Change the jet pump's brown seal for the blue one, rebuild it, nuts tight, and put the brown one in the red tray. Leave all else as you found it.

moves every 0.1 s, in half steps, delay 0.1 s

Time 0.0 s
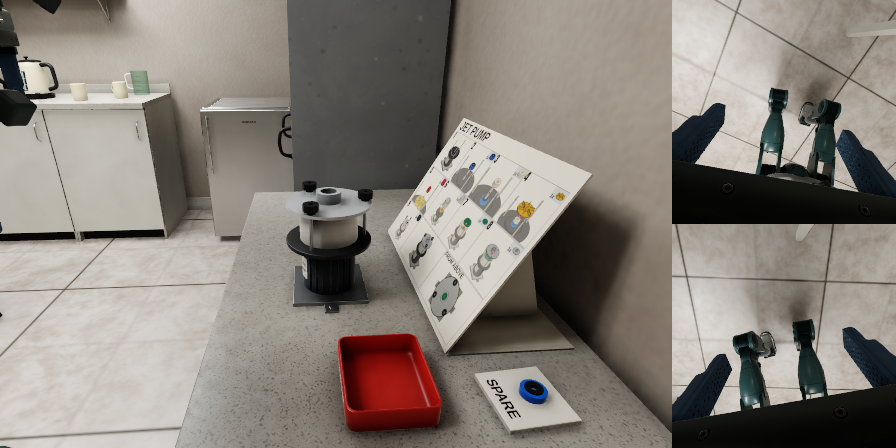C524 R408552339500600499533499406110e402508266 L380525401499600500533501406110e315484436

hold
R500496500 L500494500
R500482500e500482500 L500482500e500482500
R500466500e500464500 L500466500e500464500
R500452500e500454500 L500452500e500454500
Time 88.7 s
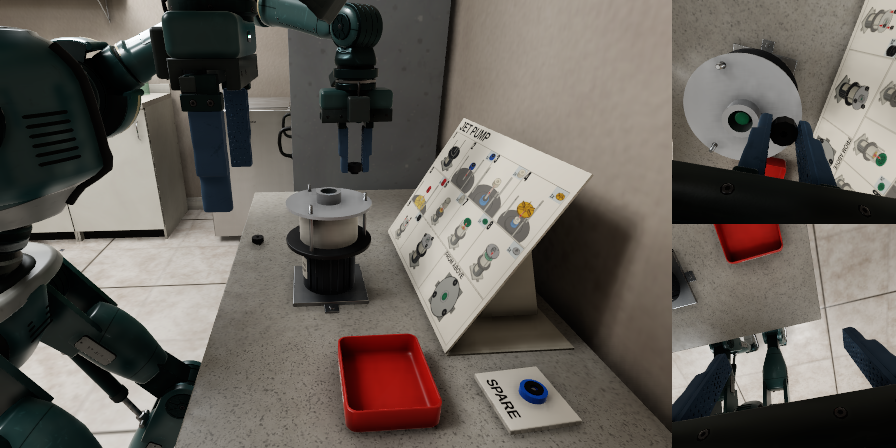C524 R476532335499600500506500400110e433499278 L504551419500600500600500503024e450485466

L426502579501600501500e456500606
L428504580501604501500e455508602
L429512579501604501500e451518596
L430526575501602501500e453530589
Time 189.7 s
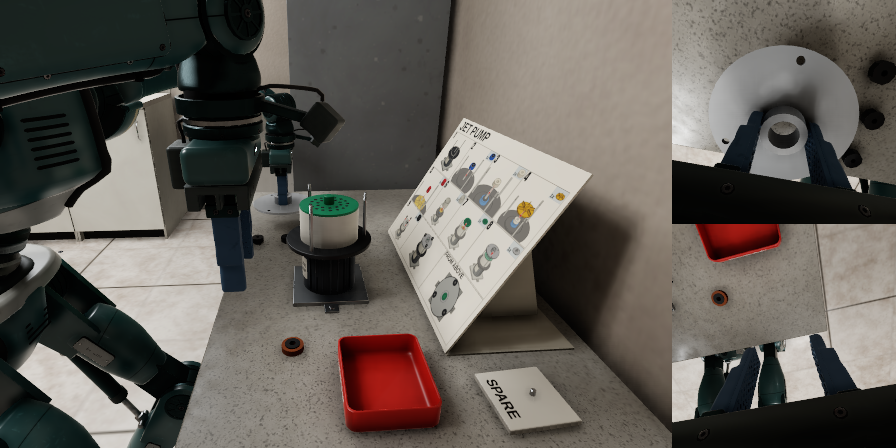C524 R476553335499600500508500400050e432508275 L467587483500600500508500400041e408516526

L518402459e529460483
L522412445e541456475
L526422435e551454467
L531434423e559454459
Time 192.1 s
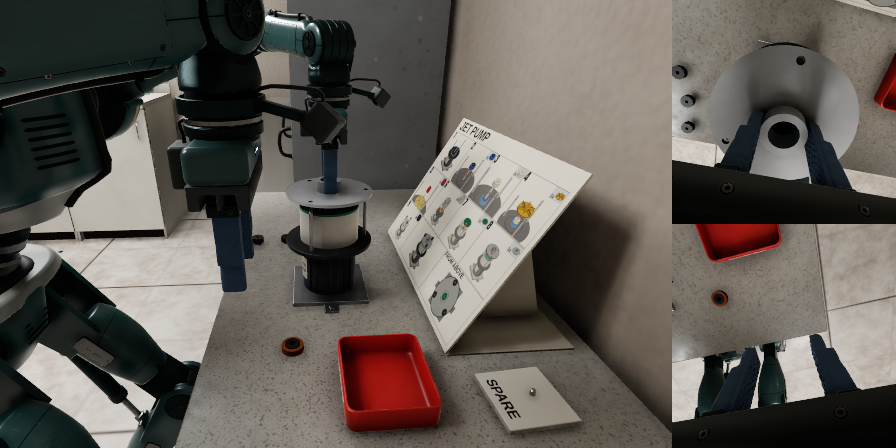C524 R476553335499600500508500400050e432508275 L495558411500600500508500400041e453497473

L500512500
hold
hold
L500500500
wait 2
L500500500
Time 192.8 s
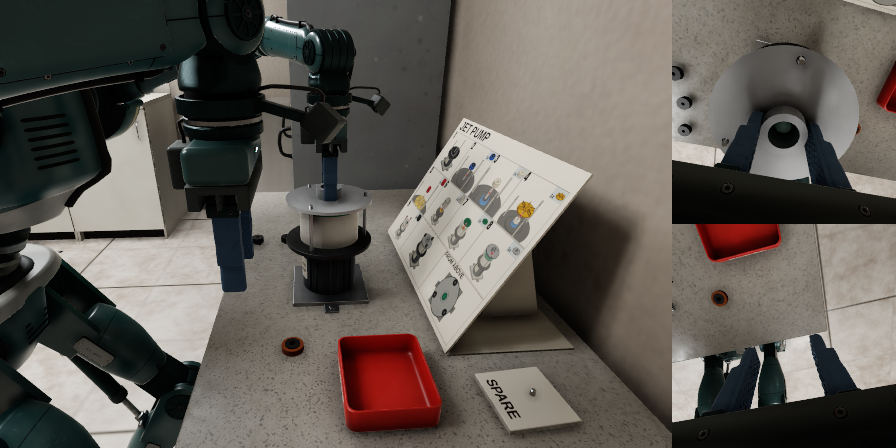C524 R476553335499600500508500400050e432508275 L495560411500600500508500400041e453498473

L500502500
L500508500
L500512500
L500510500
hold
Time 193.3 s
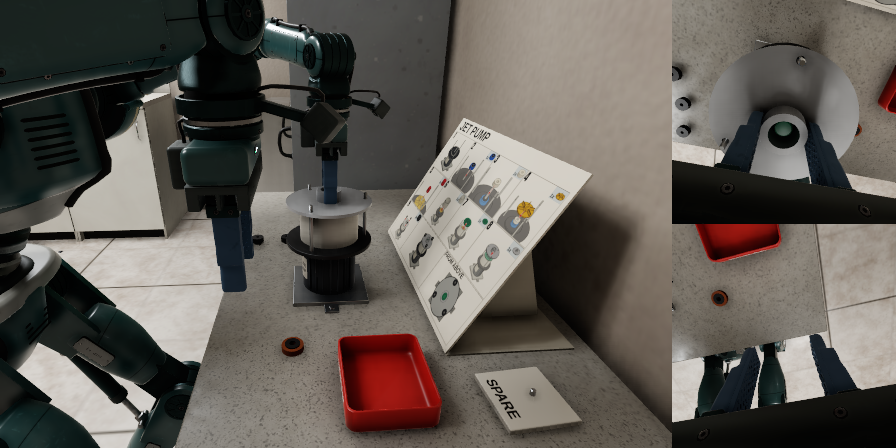C524 R476553335499600500508500400050e432508275 L495562411500600500508500400041e454499473

hold
L500502500500502500514
hold
hold
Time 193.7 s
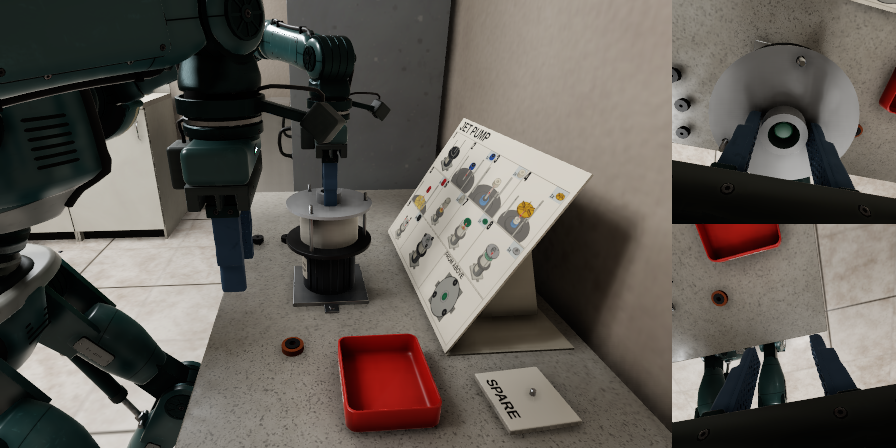C524 R476553335499600500508500400050e432508275 L495563411499600500507500400054e454499473

hold
L500488500
L500468500e493480499
L490456518499506499500e484470518
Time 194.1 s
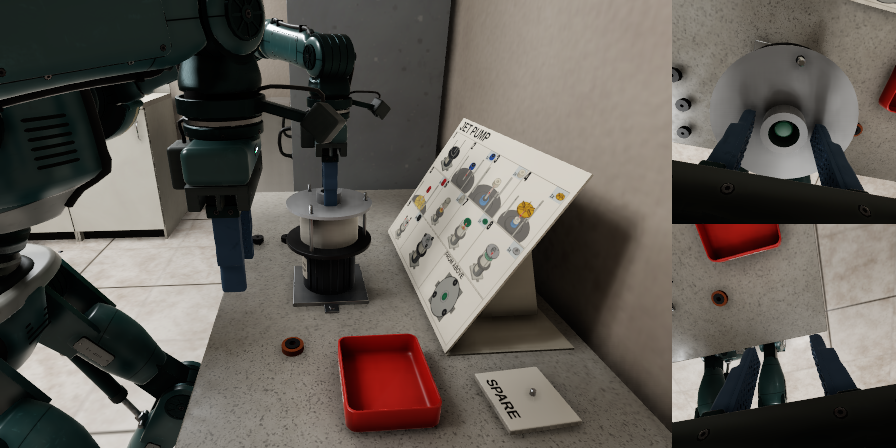C524 R476553335499600500508500400050e432508275 L495561411499600500507500400055e454499473

L472456550500520500500
L456466579500534500481
L450484592500544500500
L447500598501550501500
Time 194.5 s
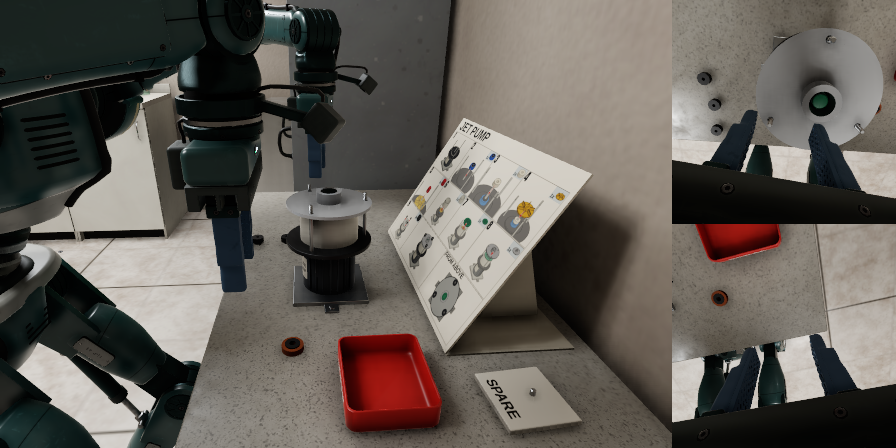C524 R476553335499600500508500400050e431508275 L489553423500600500489500401047e448494483

L447512598501552501500e444516592
L450528592500554500500e442524585
L451548585501554501500e445536577
L459570573501552501500e454548563
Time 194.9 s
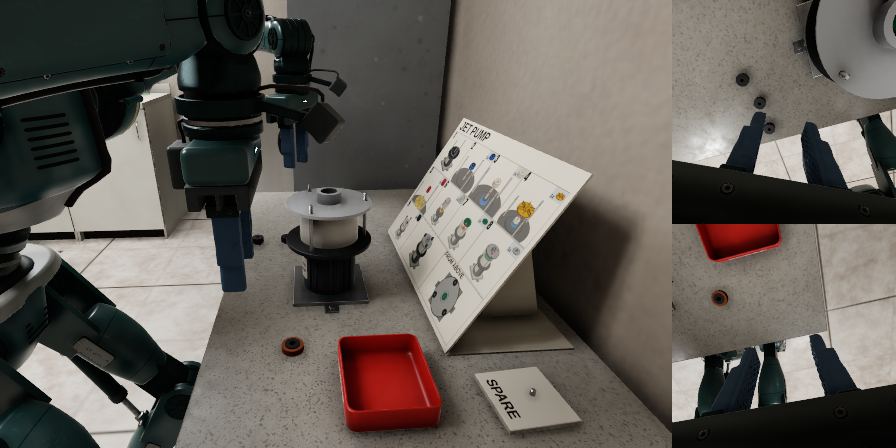C524 R476553335499600500508500400050e432508275 L477558445501600500448500415036e433500507

L471586557501552501500e466548547
L480600541501552501500e480544528
L487608526501552501500
L492604515500542500500
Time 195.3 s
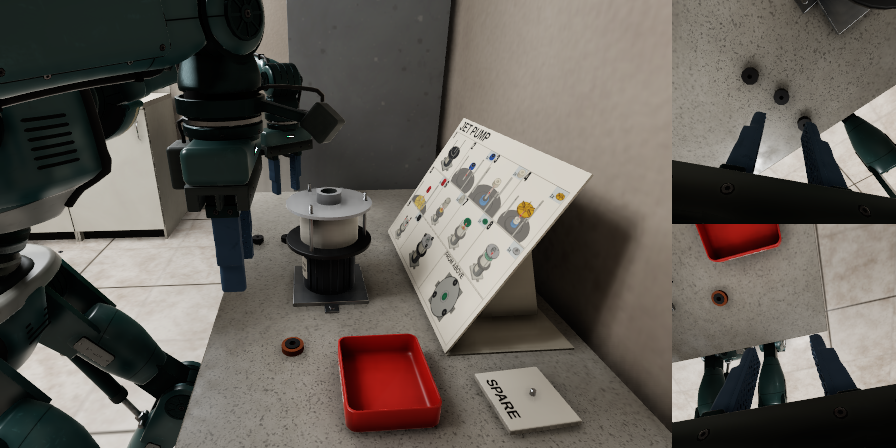C524 R476554335499600500508500400050e432508275 L472576454500600500422500437036e429508514

L496592507500524500500
L497566503500510500500
L500532500
hold
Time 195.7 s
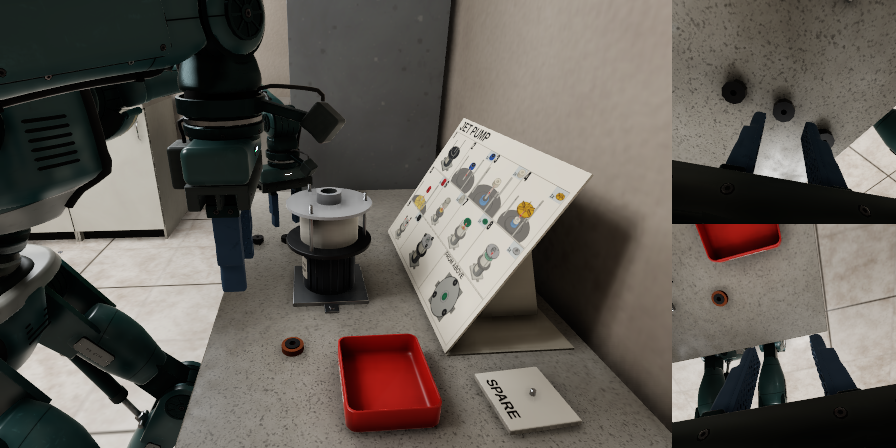C524 R476553335499600500508500400050e432508275 L471593456500600500413500451036e430516515

hold
L500532500
L500560500e514520491
L500554500
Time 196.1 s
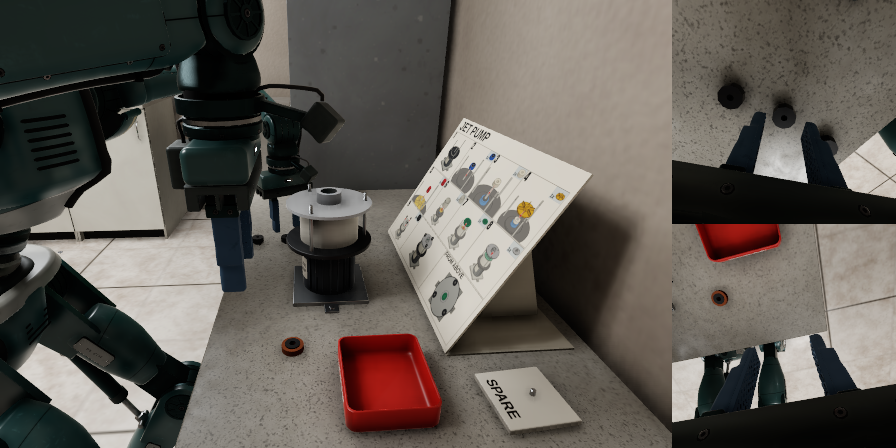C524 R476553334499600500508500400050e432508275 L471598455500600500413500450036e430518514

L500526500
hold
hold
L500500500500500500463
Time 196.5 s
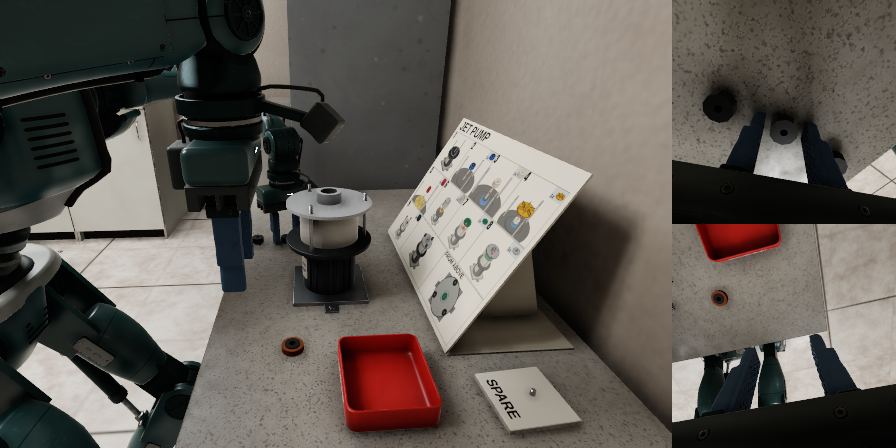C524 R476553335499600500508500400050e432508275 L471603456500600500413500450036e432520513

hold
hold
hold
hold
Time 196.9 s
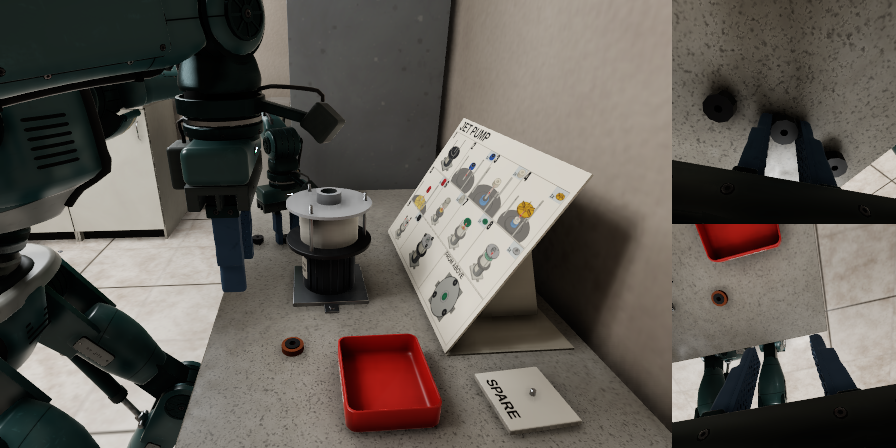C524 R476553335499600500508500400050e432508275 L471603456500600500413500450024e432520513

hold
L501464499
L501426499500490500500
L503402497500456500500
L505398494500420500500e489458503
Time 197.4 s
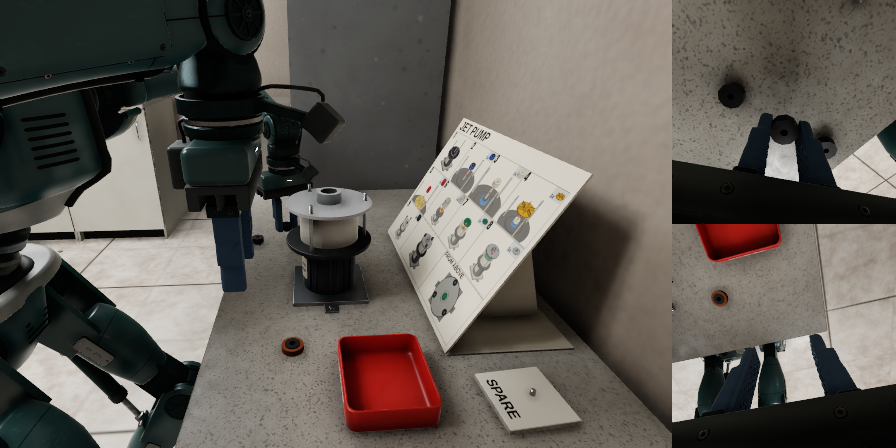C524 R476553334499600500508500400050e432508275 L471593455500600500417500445024e430517514

L511396488500402500500e497452495
L513396482500400500500e504452487
L521398476499400501500e512452478
L528402469499400501500e519446466
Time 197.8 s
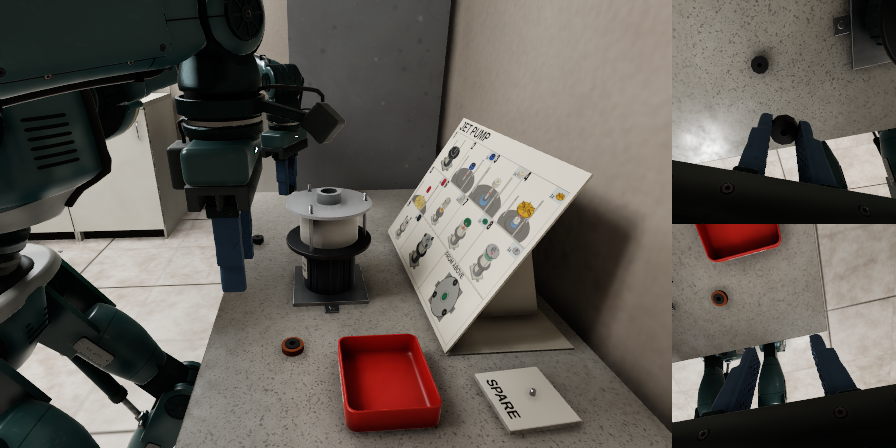C524 R476553334499600500508500400050e432508275 L474570453501600500473500404024e429508513

L539414457500400500500
L548426446500400500500
L559448437500400500500
L567468428500398500500e551466416
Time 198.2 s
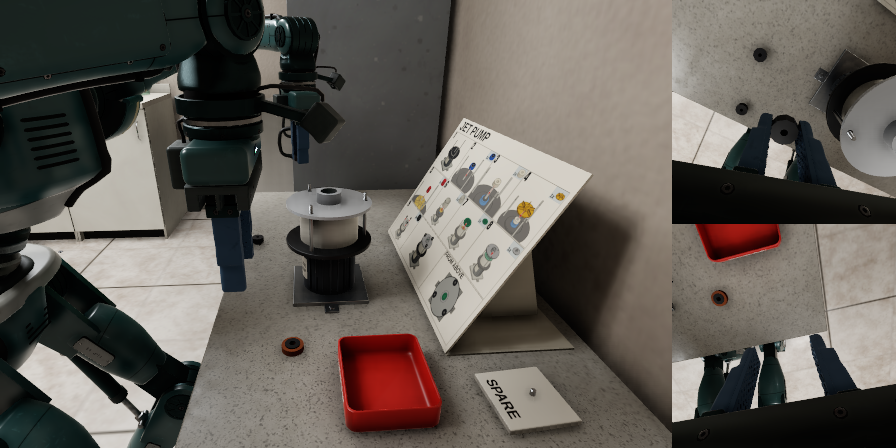C524 R476553335499600500508500400050e432508275 L484552441499600500553500415024e438496500

L571484424500398497500e550472408
L572494422500400497500e547482405
L572500422499400499500e546494401
L572502422499400499500e540502396
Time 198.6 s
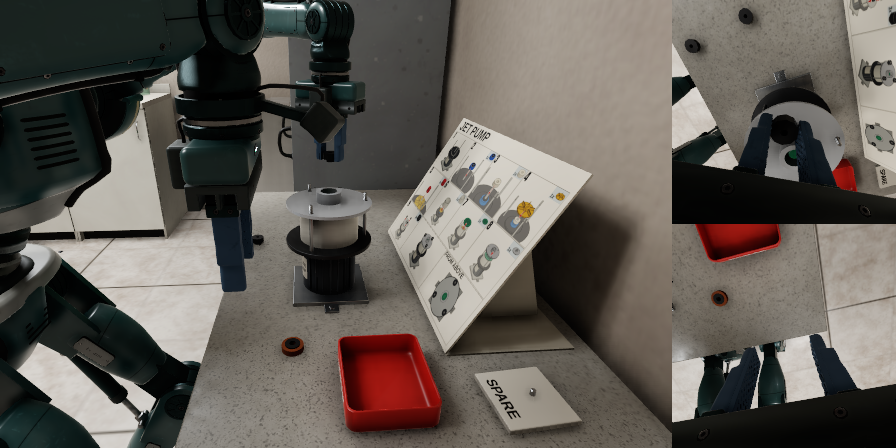C524 R476553335499600500508500400050e432508275 L499550424499600500596501473024e449491479

L566502430500410497500e533508400
L555502442500426497500e524512414
L532502467500456497500
hold
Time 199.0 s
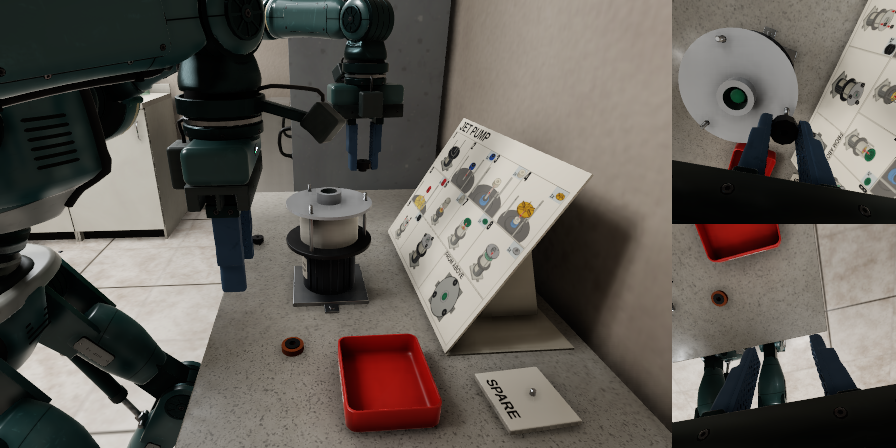C524 R476553334499600500508500400050e432508275 L510550412500600500597500524024e453493464

L501502501500498500500
hold
L500500500500500500500
hold
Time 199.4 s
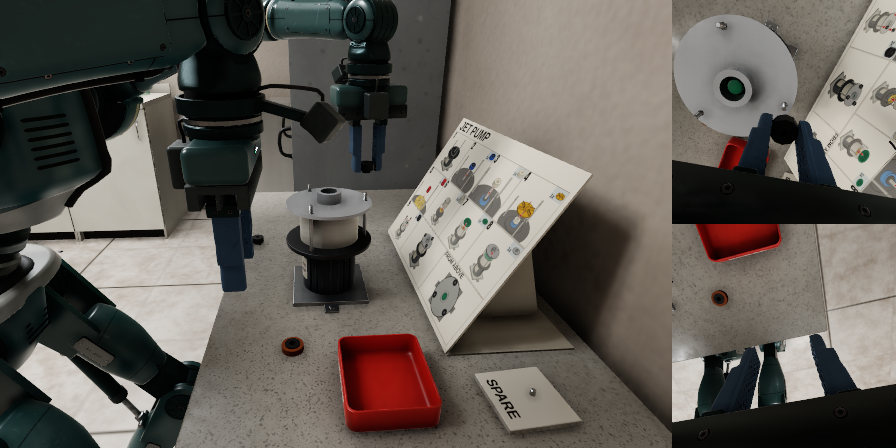C524 R476553335499600500508500400050e432508275 L511550412500600500596500527024e454494461

L500506503
L501532501500498500500
L501556501
L500546500500512500500
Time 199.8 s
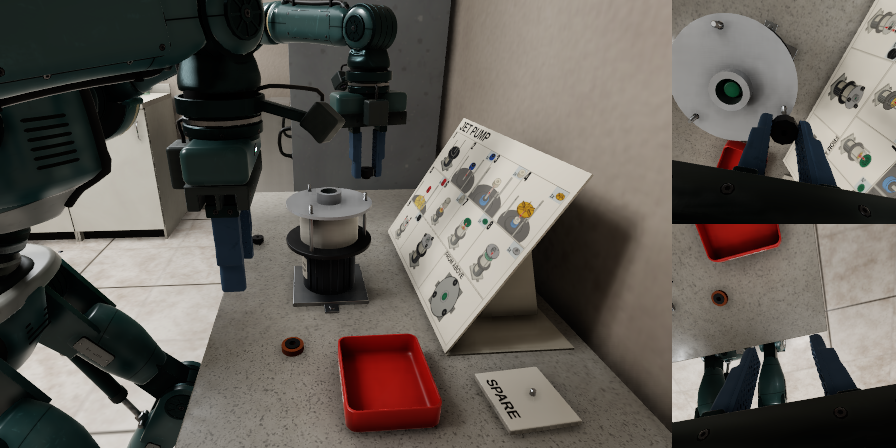C524 R476553334499600500508500400050e432508275 L511554412500600500596500528024e454495462

L500522500500528500500
L500506500500536500500
L500506500500538500500e501500499
L500508500500538500500
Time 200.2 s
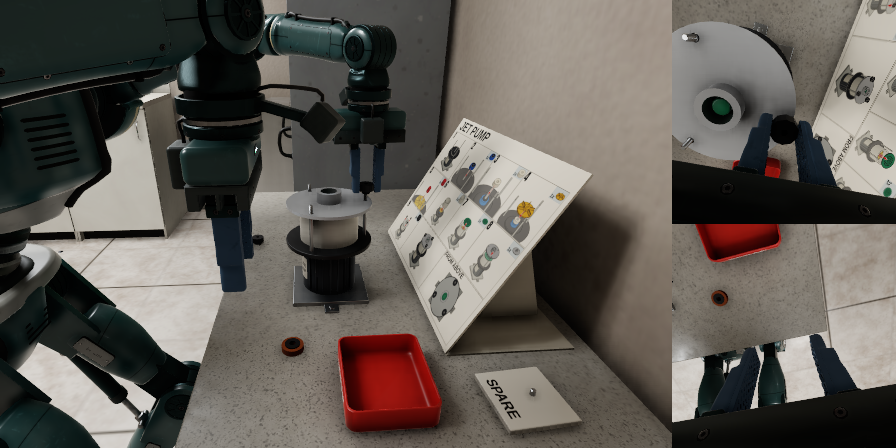C524 R476553334499600500508500400050e431508275 L511559412500600500600500504024e455498463

L500508500500536500500
L500512500500522500500
L500514500
L500510500
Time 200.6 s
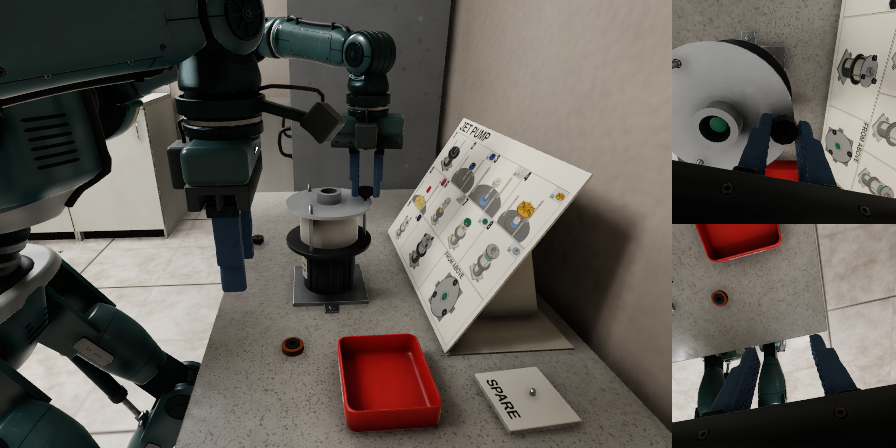C524 R476553335499600500508500400050e432508275 L511562412500600500599500487024e456499463

L500504500500500500500
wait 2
L500504500500546500500
L500504500500592500500
L500504500501612499500e504512504
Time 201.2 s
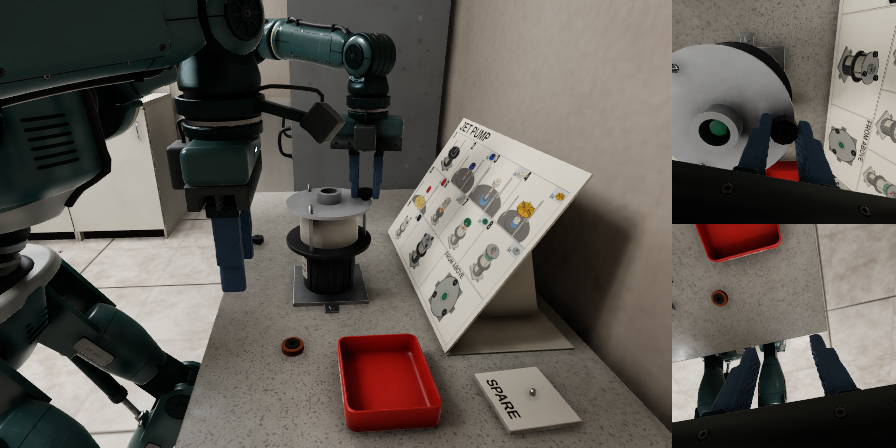C524 R476553334499600500508500400050e432508275 L511562412500600500594500466024e456501464

L500504500501614499500
L500506500501614501500e503510500
L500506500501614501500
L500506500500614500500
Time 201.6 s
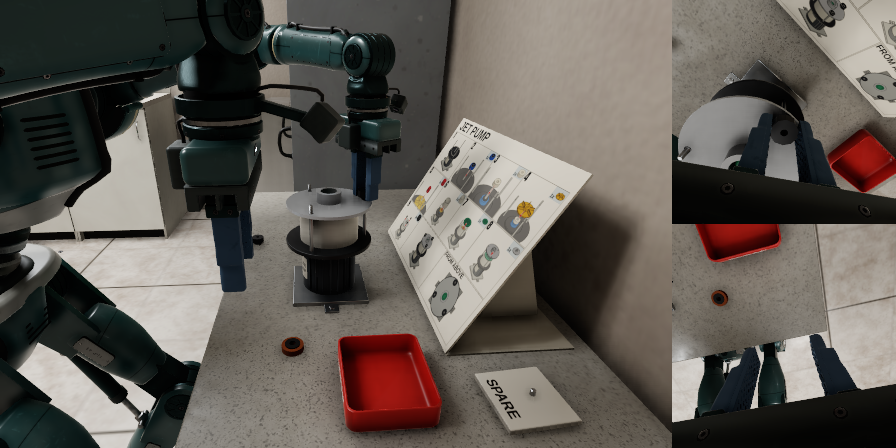C524 R476553335499600500508500400050e432508275 L510562412500600500547500412024e457503464

L500506500501614501500e503514503
L500506500501616501500
L501506499501616501500e501508499
L501506499501614501500
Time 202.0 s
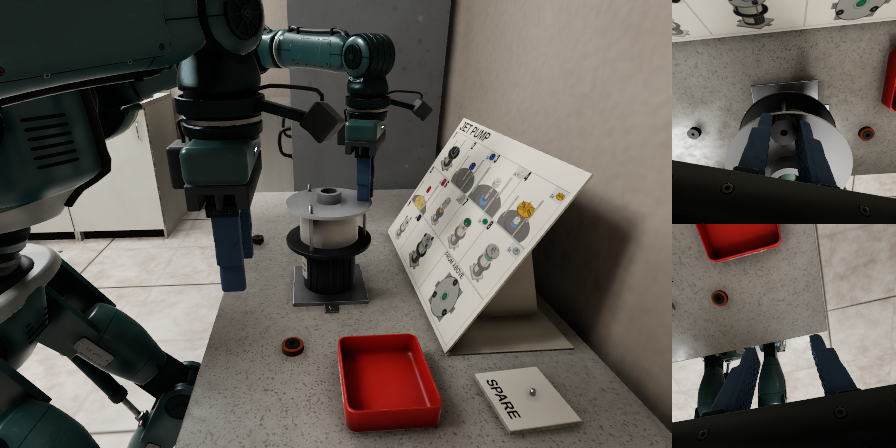C524 R476553335499600500508500400050e432508275 L511562412500600500466500406024e457505465

L501506499501614501500
L501506499500614500500e503508500
L501506499500614500500
L501506499500614500500
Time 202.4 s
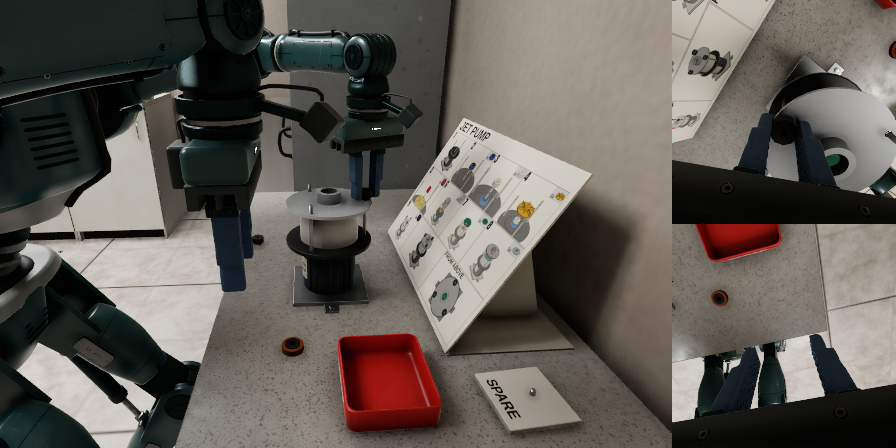C524 R476553335499600500508500400050e432508275 L511562412500600500404500472024e458507465

L499506499500614500500
L499506499500616500500e501506501
L499506499501616501500
L499506499501614499500
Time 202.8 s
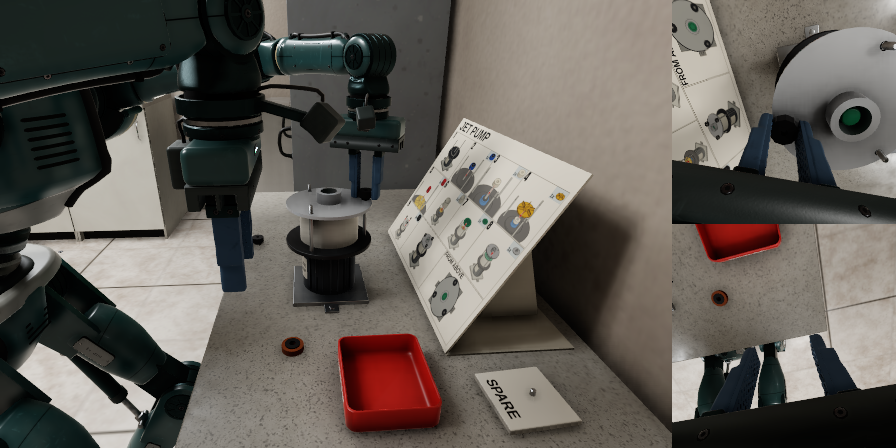C524 R476553335499600500508500400050e432508275 L511562412500600500415500553024e458509466

L499506499500614500500e503506500
L499506499501614501500
L499504499501614501500
L499504499501616501500
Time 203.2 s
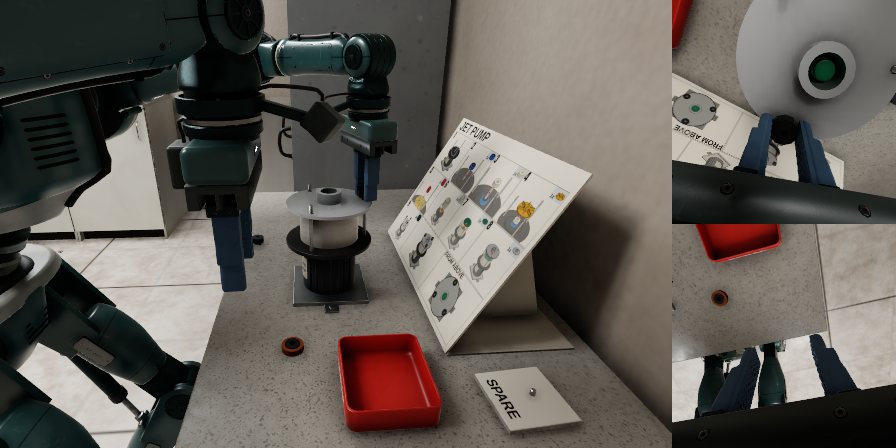C524 R476553334499600500508500400050e432508275 L511562412501600500482500598023e458510466

L499504499500608503510e499506501
L499504499501568501500
L500504500500526500500
hold
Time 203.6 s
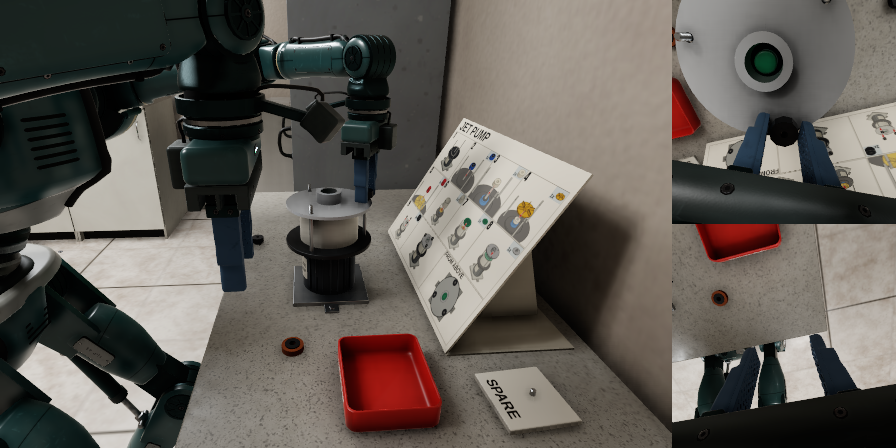C524 R476553334499600500508500400050e432508275 L511562412500600500542500591033e458511466

L500500500500492500500
L500500500500452500500
L500500500500412500500e500494497
L500500500500392500500
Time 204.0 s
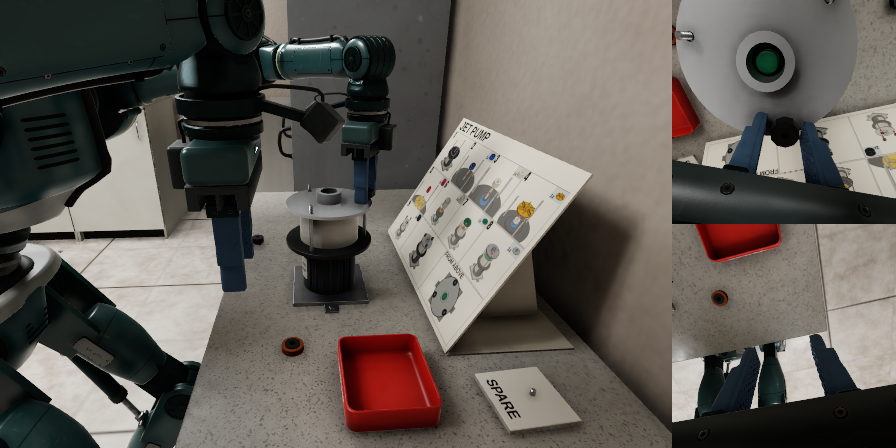C524 R476553334499600500508500400050e432508275 L511562412500600500530500595033e458511466

L500498500500386500500
L500498500500386500500e499490499
L500500500499386499500
L500500500499386499500
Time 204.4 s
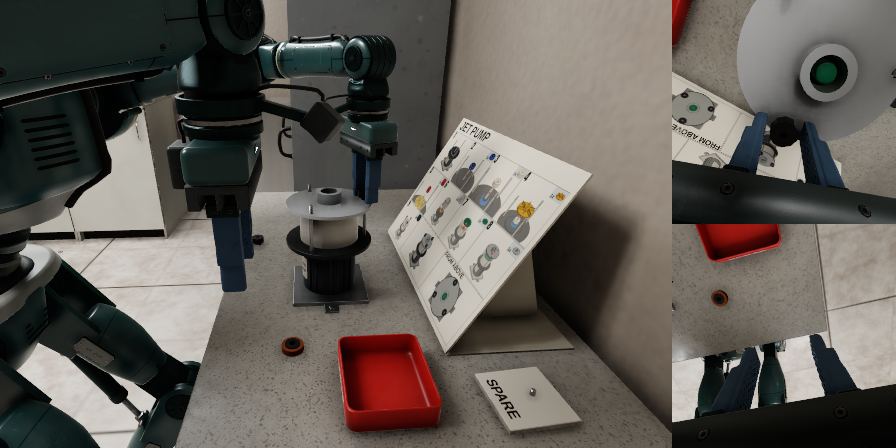C524 R476553335499600500508500400050e432508275 L511562412500600500442500581033e458509466

L500502500500386500500e497490497
L500500500500386500500
L500498500500386500500
L500500500499386499500
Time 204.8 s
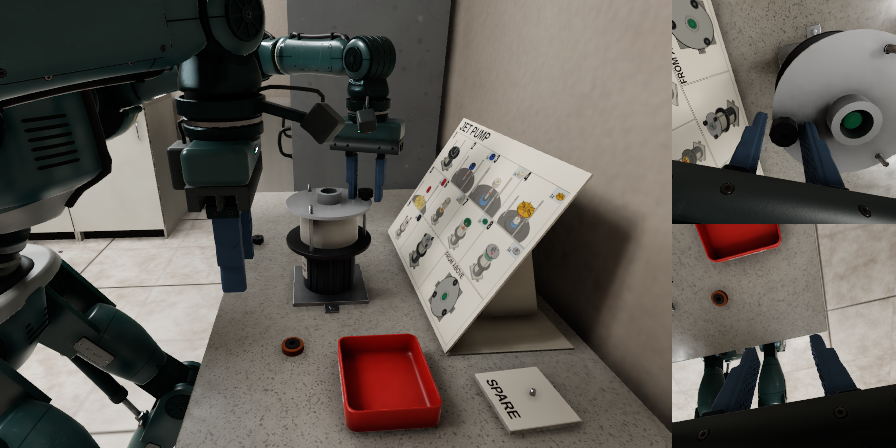C524 R476554334499600500508500400050e432508275 L511562412500600500402500521033e458508465

L500500500499386499500e500488497
L500500500500388500500
L500498500500388500500
L500500500497386500500e500494500
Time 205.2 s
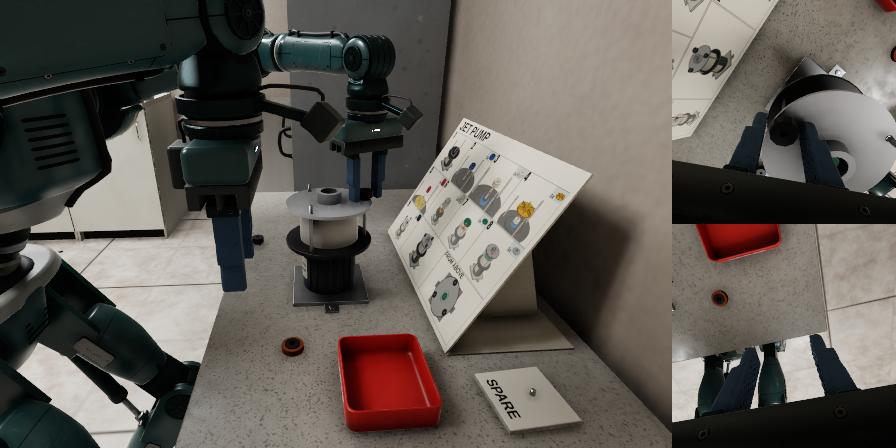C524 R476553335499600500508500400050e432508275 L511562412500600500419500442033e457506465

L501500501499386499500
L500500500500386500500e497488497
L499500499500386500500
L500500500499386499500e498486496
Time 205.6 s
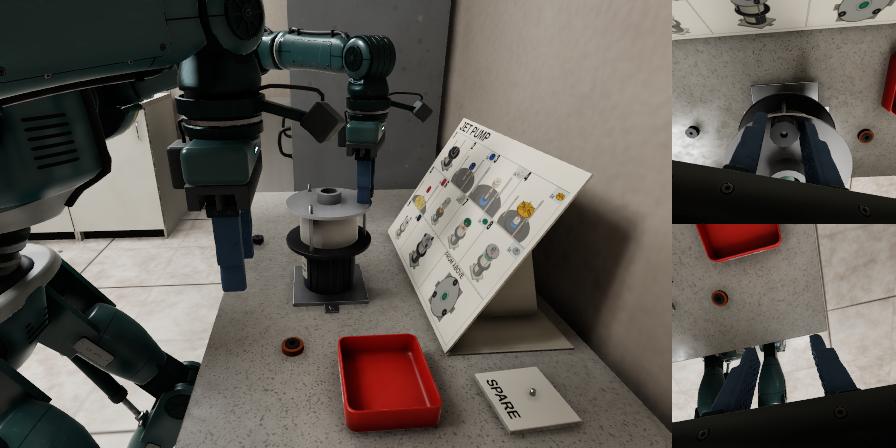C524 R476553335499600500508500400050e432508275 L511562412500600500489500401033e457505465

L500500500499388499500
L501498501499386499500
L500500500499386501500e498488493
L500500500499386501500
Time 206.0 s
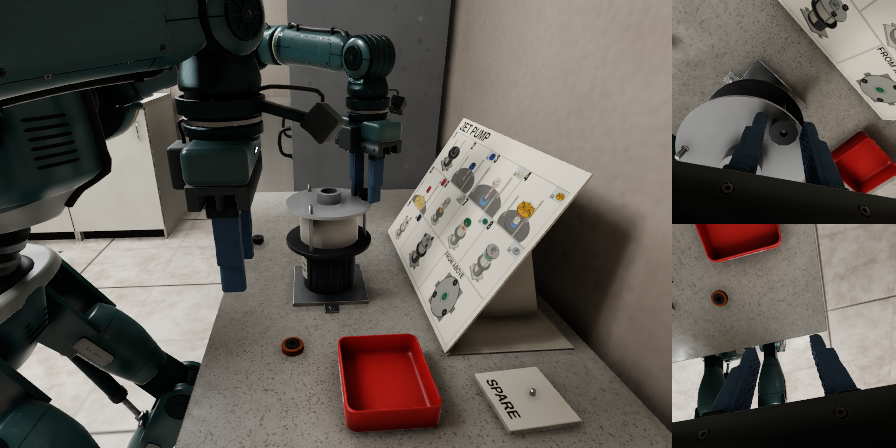C524 R476553334499600500508500400050e431508275 L511562412500600500574500433033e456502464

L500500500499386499500
L500500500499388499500e496486499
L500500500500394500500
L501498499500432500500
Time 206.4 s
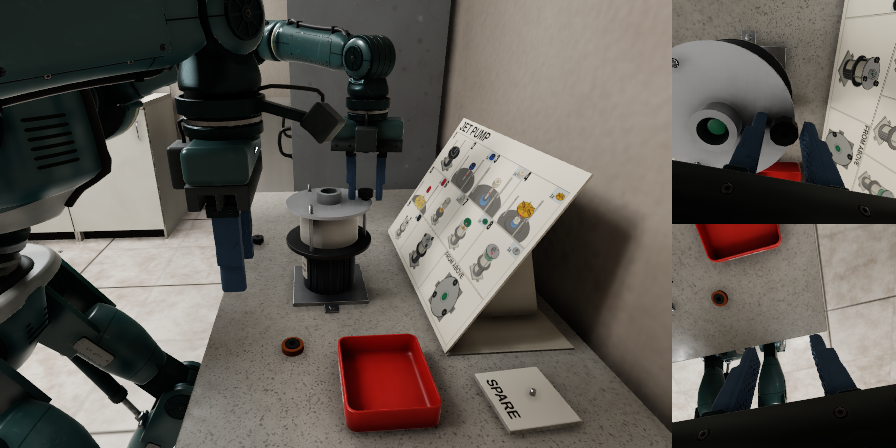C524 R476553335499600500508500400050e432508275 L511562412500600500600500499033e456500464

hold
hold
L499500501500500500467
hold
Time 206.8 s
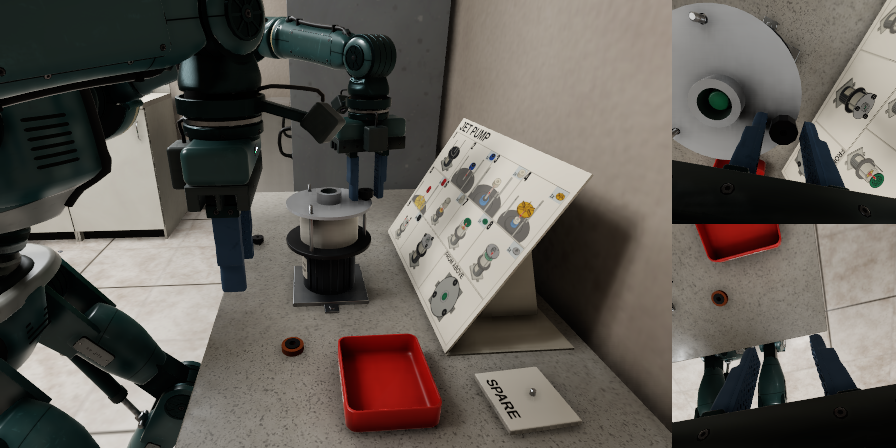C524 R476553335499600500508500400050e432508275 L511562412500600500596500529033e456499463

L500500500
hold
hold
hold
L500500500500548500500
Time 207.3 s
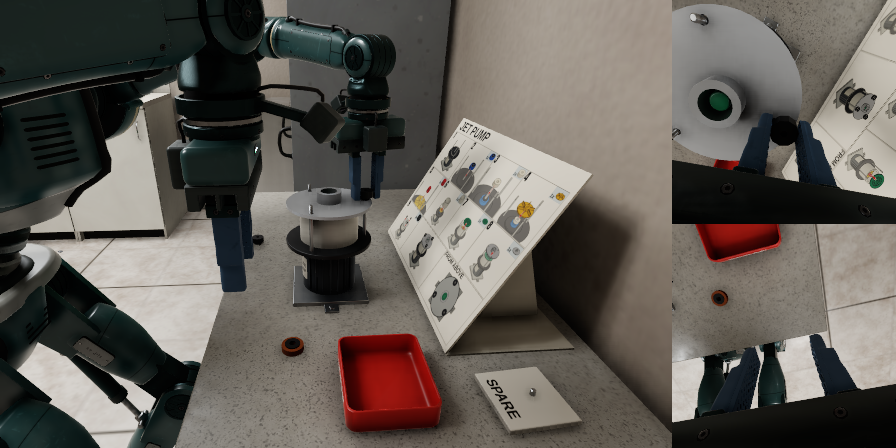C524 R476553335499600500508500400050e432508275 L511562412500600500596500529024e456499463

L500500500500594500500e503508503
L500502500500612500500
L500502500501612501500
L500502500501614501500e503514503
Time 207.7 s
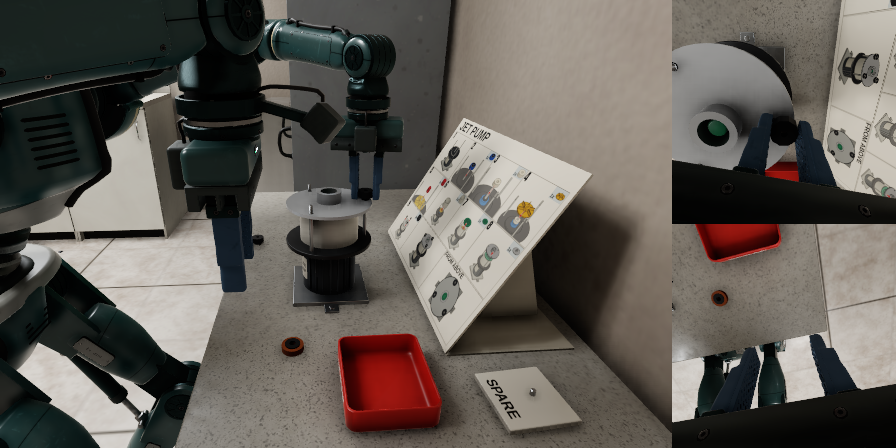C524 R476553334499600500508500400050e432508275 L511562412500600500594500466024e456501464

L500502500500614500500
L500502500501614501500e501508501
L500502500503614500500
L500502500501614499500
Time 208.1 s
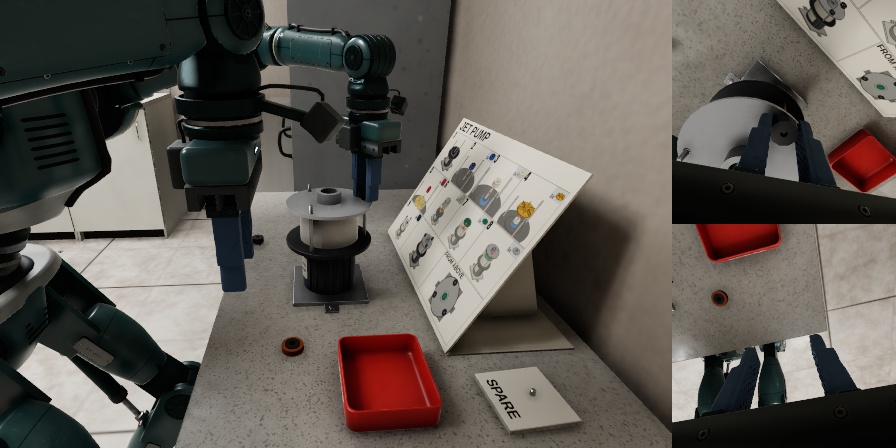C524 R476553335499600500508500400050e432508275 L511562412500600500547500412024e457503465

L500502500501614501500e501510501
L500502500501614501500
L500502500501614501500
L500502500501614499500e503506500
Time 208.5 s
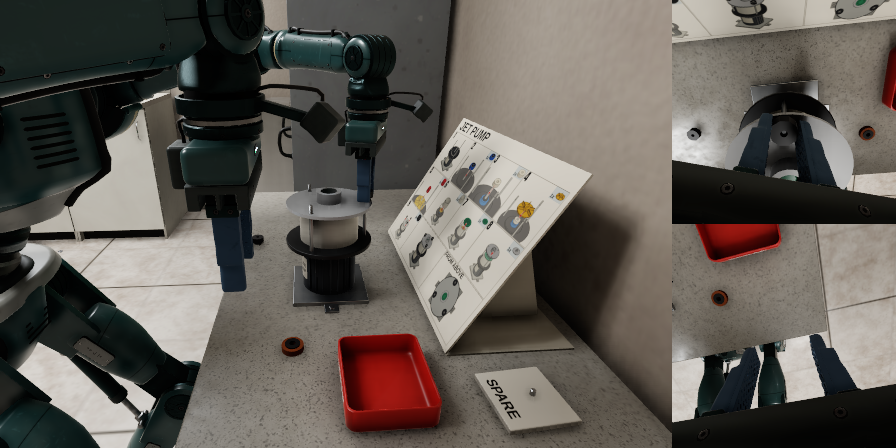C524 R476553335499600500508500400050e432508275 L511562412500600500465500406024e457505465

L500502500501614499500
L500502500500612500500
L500502500501612501500e501508499
L500502500503614500500
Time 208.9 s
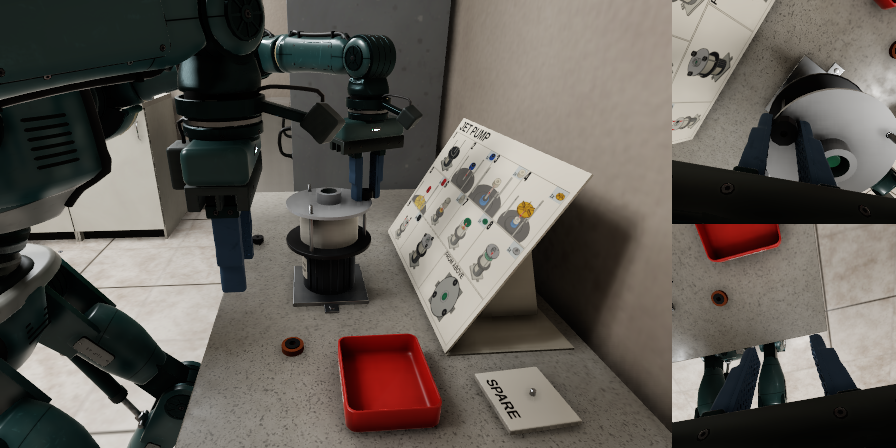C524 R476553334499600500508500400050e432508275 L511562412500600500407500462024e458508466

L500502500500614500500
L500502500500614500500e501506501
L500502500500614500500
L500502500500614500500
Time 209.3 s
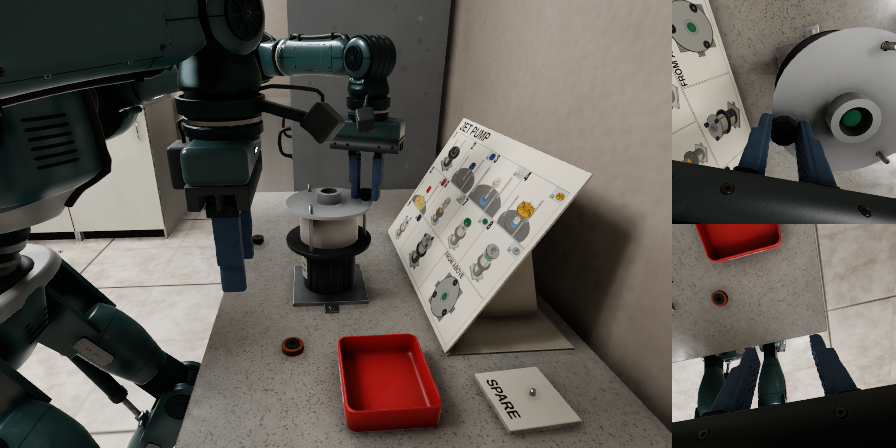C524 R476553335499600500508500400050e432508275 L511562412500600500410500544024e458509466

L500502500501614501500e500506500
L500502500501614501500
L500502500500614500500
L500502500500614500500e500500500
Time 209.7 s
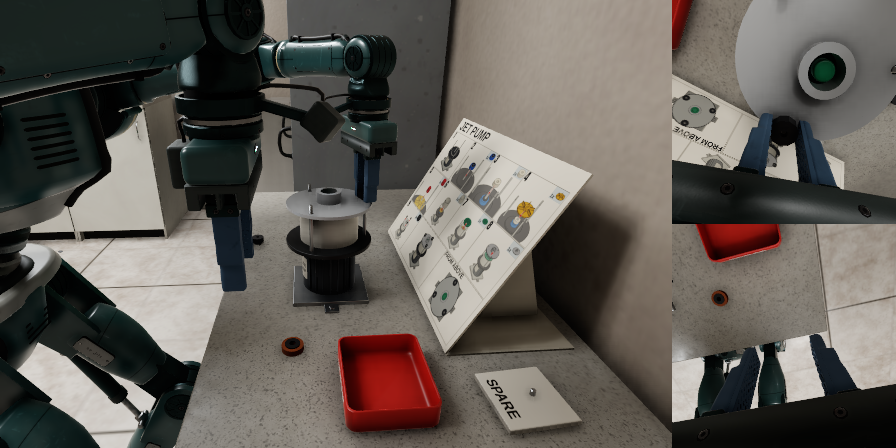C524 R476553335499600500508500400050e432508275 L511562412500600500482500598024e458511466

L499502499501606499510
L499502499501568499509
L500500500500526500500
hold
